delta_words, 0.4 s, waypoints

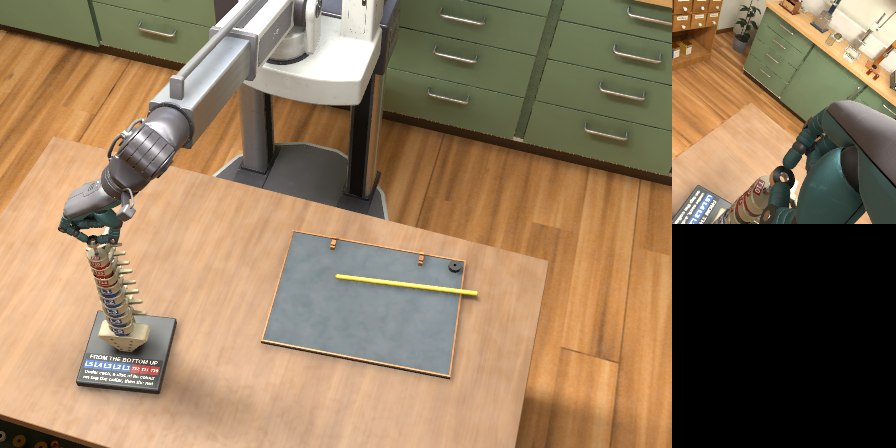R -387 1230 868, -2 99 -16, -99 0 10, 1, tips 17 32 105, 19 61 105, 7 33 77, -8 30 70, -17 31 62. Base. Camera 1615, 2 80 60, 100 -3 0

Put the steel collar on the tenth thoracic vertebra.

R down 21 tipaway 2 tipright 1 close 1t501500499i501496498m500500500r500500499l501500501 B500500500
